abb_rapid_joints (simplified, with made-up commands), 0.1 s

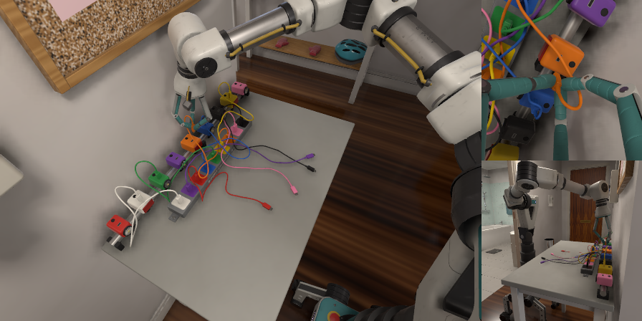R joints 115 42 -112 97 93 -72 54, 706 -229 122, 21 0 -98, 98 -1 21, 1, tips 0 -14 197, 2 1 198, -5 1 198. Torso joints 280. Base. Camera 277 201 681, 32 -53 -79, -88 -47 -4
MoveAbsJ [114.6,41.9,-112.3,96.6,93.0,-72.0,53.9], v10, fine, tool0;
g_MoveTo 1.0;
Set_thumb [0.0,-13.5,197.3];
Set_index [1.8,1.4,198.4];
Set_middle [-4.8,1.3,198.4];
Set_torso [280.4];
Set_base [0.0,0.0,0.0];

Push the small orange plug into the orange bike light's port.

MoveAbsJ [114.5,41.3,-112.5,96.6,92.6,-72.1,54.4], v30, fine, tool0;
g_MoveTo 50.2;
Set_thumb [0.0,14.5,185.4];
Set_index [-36.0,-20.5,174.4];
Set_middle [33.3,-19.5,174.5];
Set_base [-0.1,0.0,0.0];
